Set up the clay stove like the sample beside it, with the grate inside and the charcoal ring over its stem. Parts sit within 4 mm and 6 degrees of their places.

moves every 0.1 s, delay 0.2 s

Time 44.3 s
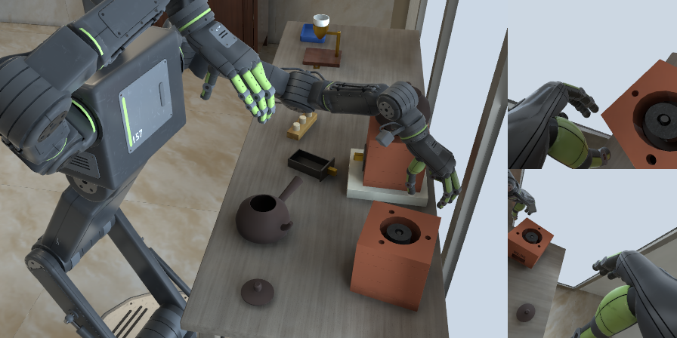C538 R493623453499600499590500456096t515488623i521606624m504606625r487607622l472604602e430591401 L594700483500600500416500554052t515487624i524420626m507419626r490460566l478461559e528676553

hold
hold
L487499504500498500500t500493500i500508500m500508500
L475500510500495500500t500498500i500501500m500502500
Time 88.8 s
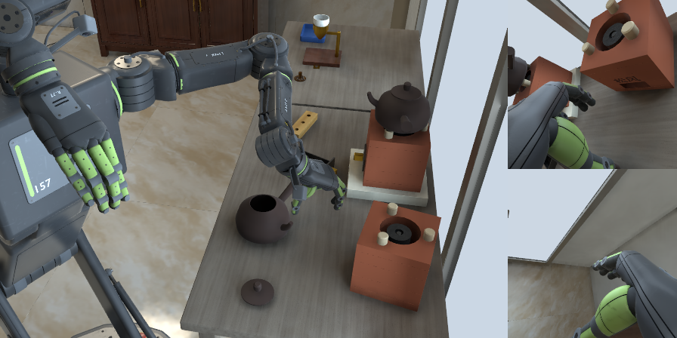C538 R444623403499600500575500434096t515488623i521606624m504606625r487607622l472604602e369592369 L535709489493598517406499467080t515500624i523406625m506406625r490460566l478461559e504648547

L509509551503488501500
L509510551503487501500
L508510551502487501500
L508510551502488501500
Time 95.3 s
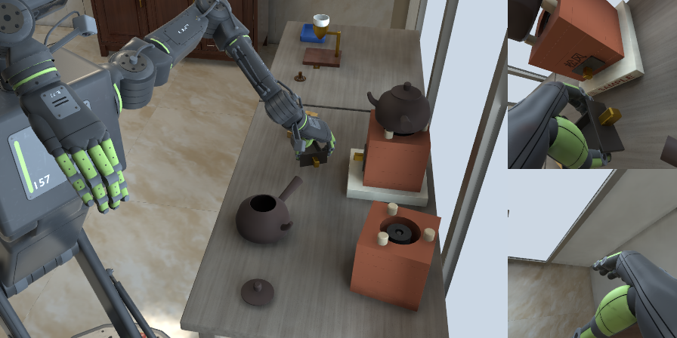C538 R444623403499600500575500434096t515488623i521606624m504606625r487607622l472604602e368591368 L537723553495596529402500480055t515489624i523419625m506419625r490458556l478458551e469636581

L490490489500518500500
L491489488500519500500e482493507
L492488486499519500500
L493488484499519500500
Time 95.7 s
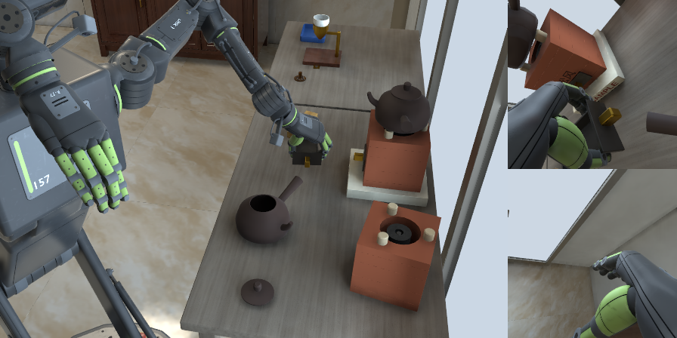C538 R444623403499600500575500434096t515488623i521606624m504606625r487607622l472604602e368591368 L534719548503596529400500509055t515489624i523419625m506419625r490458556l478458551e462633583

L493487483500519500500
L494486481500519500500
L495486479500519500500
L497485477499519500500
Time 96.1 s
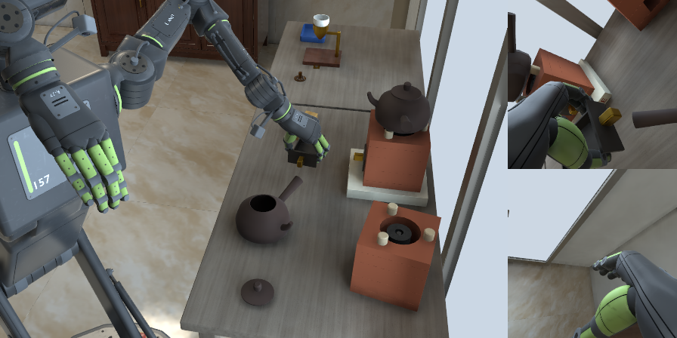C538 R444622403499600499575500434096t515488623i521606624m504606625r487607622l472604602e368591368 L532714541511596527407500537055t515489624i523419625m506419625r490458556l478458551e458629584

L498484475499519500500
L498483473500519500500
L499482471500519500500
L501481469500519500500
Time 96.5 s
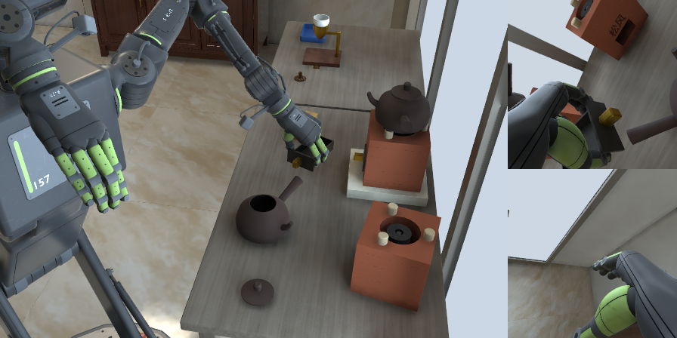C538 R444622403499600499575500434096t515488623i521606624m504606625r487607622l472604602e368591368 L531708530518596522422500562055t515489624i523419625m506419625r490458556l478458551e459623582

L503480467500519500500
L504480465500519500500e516493491
L504480464500519500500
L504482464499519500500
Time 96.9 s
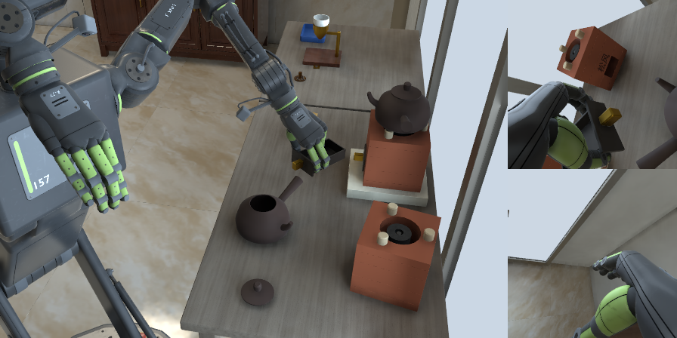C538 R444622403499600499575500434096t515488623i521606624m504606625r487607622l472604602e368591368 L533700515524596516443500582055t515489624i523419625m506419625r490458556l478458551e465618578

L504486465499519500500
L502492466500519500500
L500498468500519499500
L498507471500519499500
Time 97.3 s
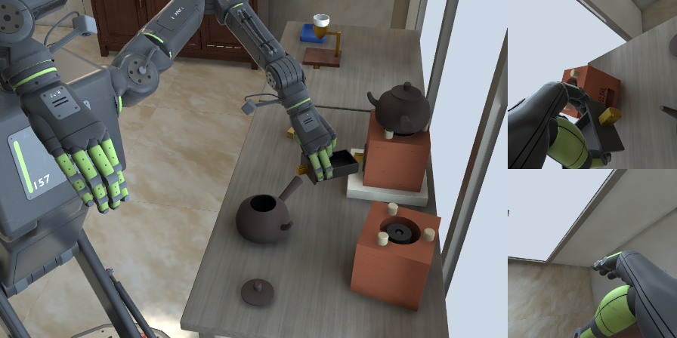C538 R444623403499600499575500434096t515488623i521606624m504606625r487607622l472604602e368590368 L535694500527596509468500595055t515489624i523419625m506419625r490458556l478458551e474622575

L496516474500519500500
L494527478500519500500
L491539484499519499500
L489547489499517499500
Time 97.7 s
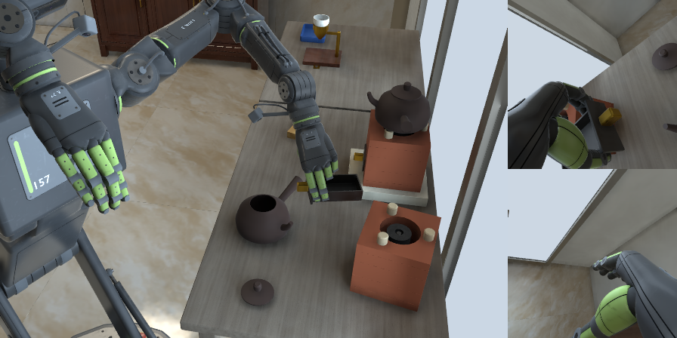C538 R444623403499600499575500434096t515488623i521606624m504606625r487607622l472604602e368590368 L534702488528596501497500600055t515489624i523419625m506419625r490458556l478458551e483634571

L487550495500514499500
L489549498500511500500
L493545499500509500500
L500536498500506499500
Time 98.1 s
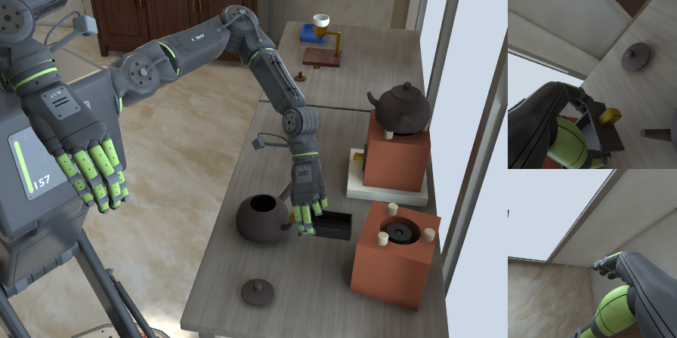C538 R444623403499600500575500434096t515488623i521606624m504606625r487607622l472604602e368590368 L530724485527596494518501598055t515489624i523419625m506419625r490458556l478458551e489644567

L509523495500503499500
L511511494
hold
hold
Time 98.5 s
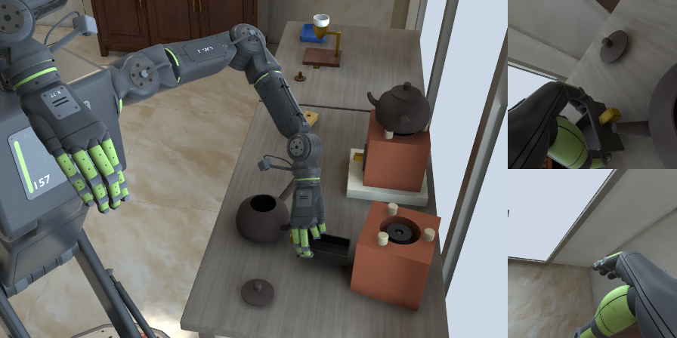C538 R444623403499600499575500434096t515488623i521606624m504606625r487607622l472604602e368590368 L533736483527596493524501597055t515489624i523419625m506419625r490458556l478458551e492653563

hold
L499498500
L501498499501500499500
L506497497501499497500
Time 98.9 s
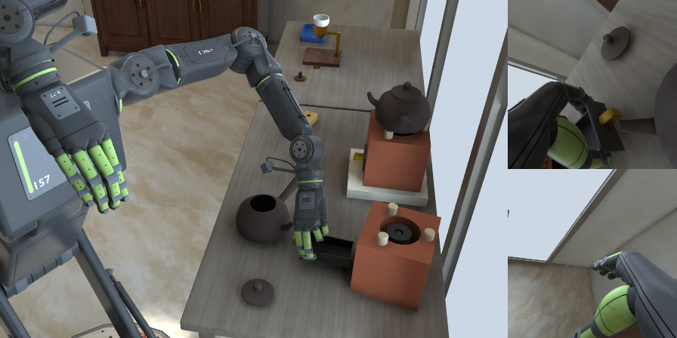C538 R444623403499600500575500434096t515488623i521606624m504606625r487607622l472604602e368590368 L534736483527596493524500597055t515489624i523419625m506419625r490458556l478458551e492653563

L508497496501498497500
L507497496
L504497496
L500497496
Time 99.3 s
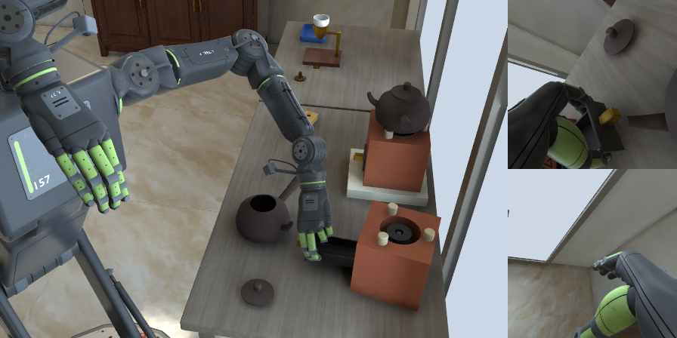C538 R444623403499600500575500434096t515488623i521606624m504606625r487607622l472604602e368590368 L537736481530595495522498598055t515489624i523419625m506419625r490458556l478458551e493654561

L498498495
L497498494
L498498495
L500498497500501500500
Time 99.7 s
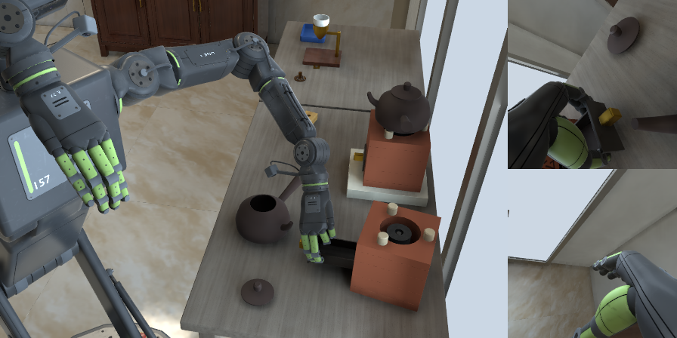C538 R444623403499600500575500434096t515488623i521606624m504606625r487607622l472604602e368590368 L537736479530595495522498598055t515489625i523419625m506419625r490458556l478458551e494656560

L504498499500502499500
L507498500500503499500
L507497500500503500500
hold
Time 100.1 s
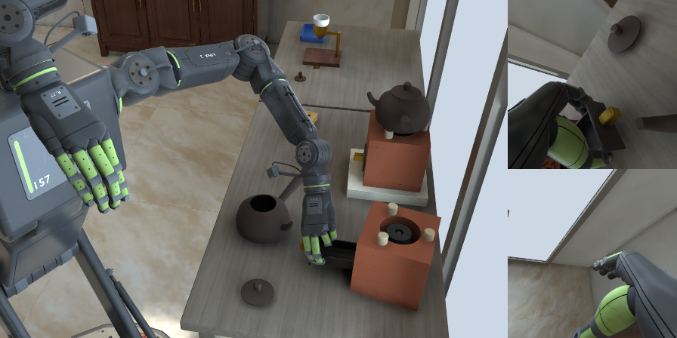C538 R444623403499600499575500434096t515488623i521606624m504606625r487607622l472604602e368590368 L539736479530595494524498597055t517489625i523419625m506420625r490458556l478458551e494657559

hold
hold
Lt501458488m500518496r500499500
hold
L503499500500502499500
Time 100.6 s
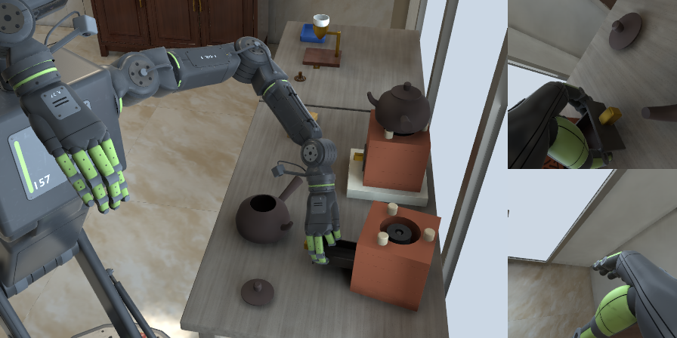C538 R444623403499600500575500434096t515488623i521606624m504606625r487607622l472604602e368590368 L540736479530595494525498597055t517489625i523419625m506420625r490458556l478458551e495657559

L510500501500505499500
L517499501500508500500
L521498501500509500500
L518499499499507498500
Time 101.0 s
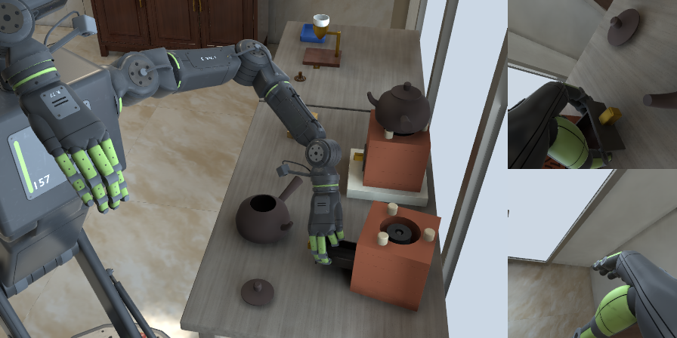C538 R444623403499600500575500434096t515488623i521606624m504606625r487607622l472604602e368590368 L545736479529595492532498595055t515489625i523419625m507419625r490457556l478458551e496660557

L512501498498503495500
L507502497498500494500
L504501498498499495500
L503500498499500496500
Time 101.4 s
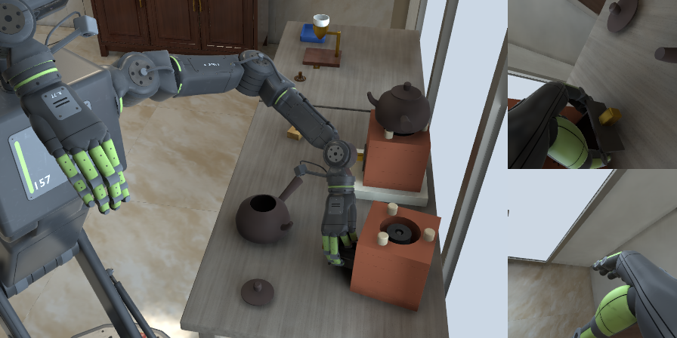C538 R444623403499600500575500434096t515488623i521606624m504606625r487607622l472604602e368590368 L551737479534593488537498593055t515489624i523419625m507419625r490457556l478458551e497663554

hold
hold
hold
hold
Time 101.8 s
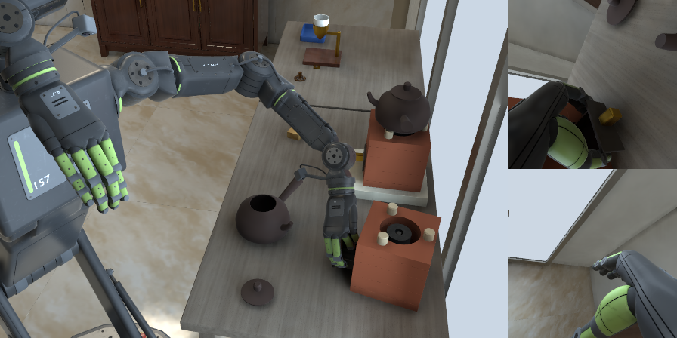C538 R444623403499600500575500434096t515488623i521606624m504606625r487607622l472604602e368590368 L553738478537592487537498593055t515489624i523419625m507419625r490457556l478458551e497664553

L498499500t500478497i500510499m499510498
Lt500499500i500501500m500501500
Lt500502500i500498500m500498500
Lt500503500i500496500m500496500
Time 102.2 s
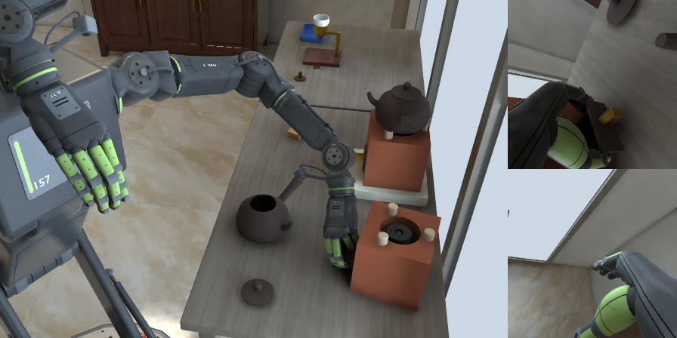C538 R444623403499600500575500434096t515488623i521606624m504606625r487607622l472604602e368590368 L552738478537592487537498593057t514491625i524419625m506419625r490457556l478458551e497664553

Lt500509499i500489500m500490500r500501502l500501501
Li500491500m500490500r500500504l501502505
Lt500503500i500497500m500496500r500501503l500501504
Lt500498500r500502506l501502504
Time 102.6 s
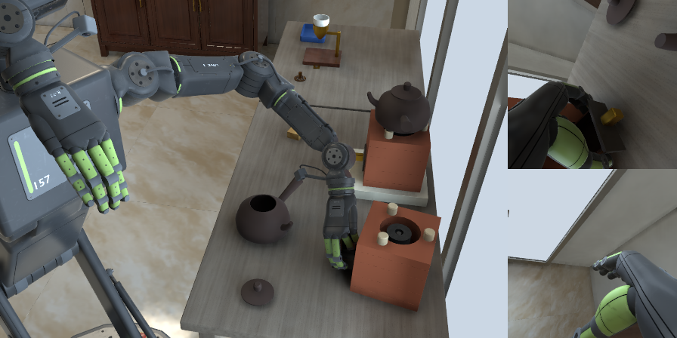C538 R444623403499600500575500434096t515488623i521606624m504606625r487607622l472604602e368590368 L552738478537592487537498593074t515498624i524409625m507410626r490458558l478459552e497664553

L498492501r500502505l501501504
L496481502r500501505l501501504
L493474505r500500502
L489475509500500501500t501499500r500500502
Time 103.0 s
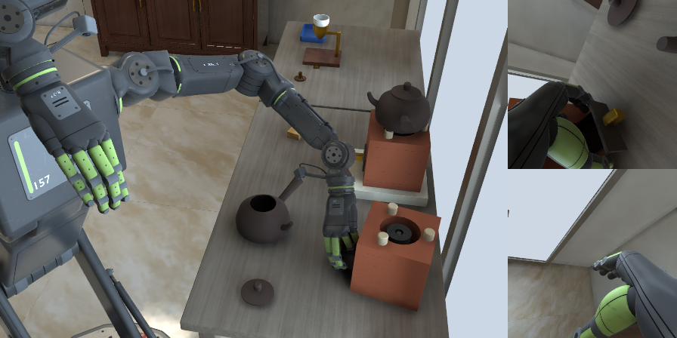C538 R444623403499600500575500434096t515488623i521606624m504606625r487607622l472604602e368590368 L552734478537592487537498593071t514497624i524411625m507410626r490460564l479461558e497662555

L484483517500500503500r500500501l500500501
L478492528501501505500
L476500532501501505500
L478506529501501504500
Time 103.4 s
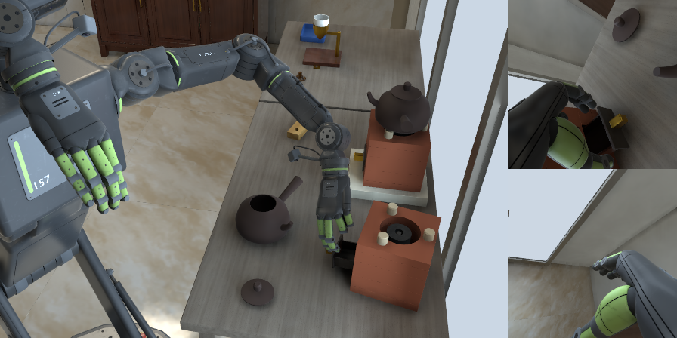C538 R444623403499600500575500434096t515488623i521606624m504606625r487607622l472604602e368590368 L545727486533594488538499593070t515496624i524411625m507410626r490460566l479461559e493653562

L484514520500501503500
L492522510500500502500
L501522501
L510513495
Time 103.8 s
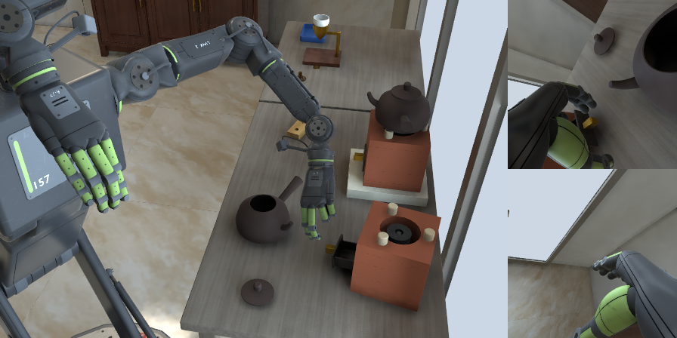C538 R444622403499600499575500434096t515488623i521606624m504606625r487607622l472604602e368590368 L539733495529595488539500592070t515496624i524411625m507410626r490460566l479461560e491649565

L516504493
L518498492
L520496491e509512487
L520496490
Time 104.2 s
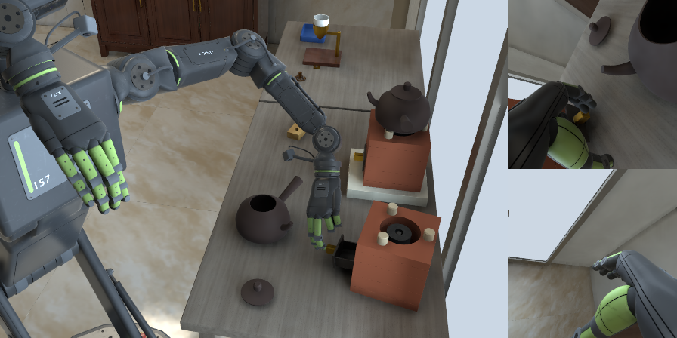C538 R444623403499600500575500434096t515488623i521606624m504606625r487607622l472604602e368591368 L545737493528595488539500592070t515496624i524411625m507410626r490460566l479461560e493656561

L518497491
L514498493m499501499
L509498496
hold
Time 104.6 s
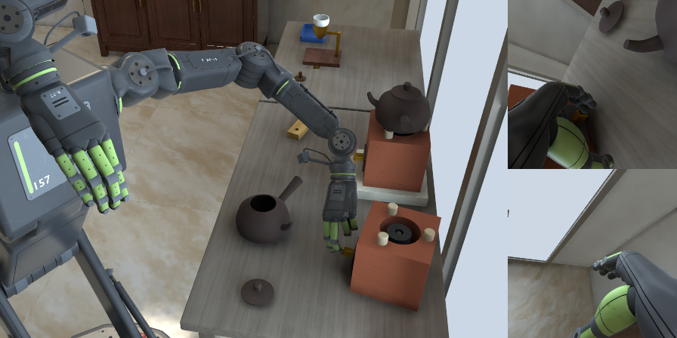C538 R444623403499600500575500434096t515488623i521606624m504606625r487607622l472604602e368591368 L553737489528595488538500592070t515496624i524411625m507410625r490460566l479461560e497661556

hold
hold
Lm498500501
L495497501
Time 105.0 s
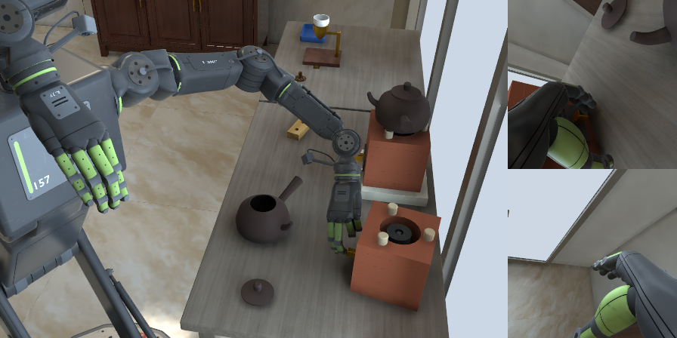C538 R444622403499600499575500434096t515488623i521606624m504606625r487607622l472604602e368591368 L554736489528595488539500592070t515496624i524411625m507411625r490460566l479461560e497661555

L486494505
L474493505
L465494503m501500500
L465497500
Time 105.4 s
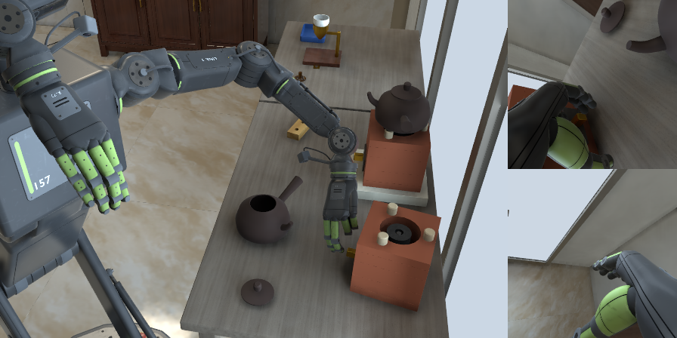C538 R444623403499600500575500434096t515488623i521606624m504606625r487607622l472604602e368591368 L549735490529595488538500592070t515496624i524411625m505411625r490460566l479461560e495657559

L471498499
L482499498
L492499499
L498499500
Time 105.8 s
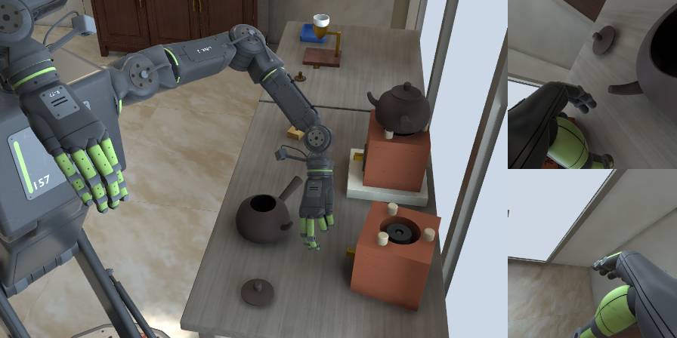C538 R444622403499600500575500434096t515488623i521606624m504606625r487607622l472604602e368591368 L537734490529595488538500592070t515496624i524411625m506411625r490460566l479461560e492651564

hold
hold
B500500495
B499500482
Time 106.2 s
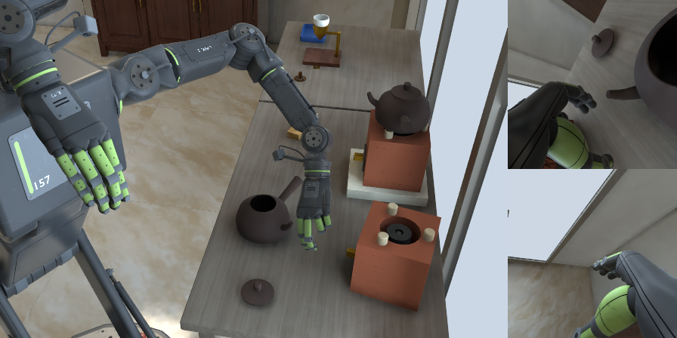C538 R444623403499600500575500434096t515488623i521606624m504606625r487607622l472604602e368591368 L537734490529595488538500592070t515496624i524411625m506411625r490460566l479461560e492651564

B499500464
B498500449
B498500441
B498500442
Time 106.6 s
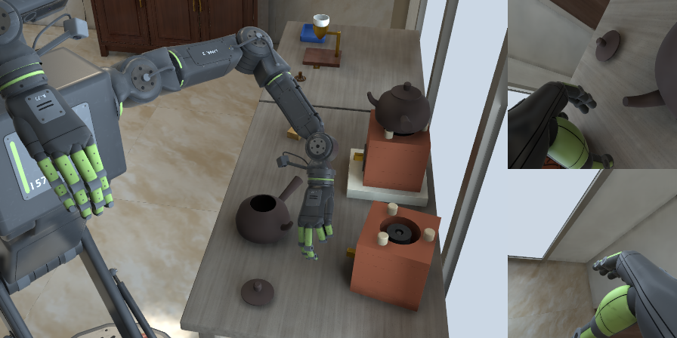C538 R437623398499600500569500427096t515488623i521606624m504606625r487607622l472604602e358591371 L537734476527595485547500588070t515496624i524411625m506411625r490460566l479461560e499651554

B498500449
B499499463
B499500481
hold
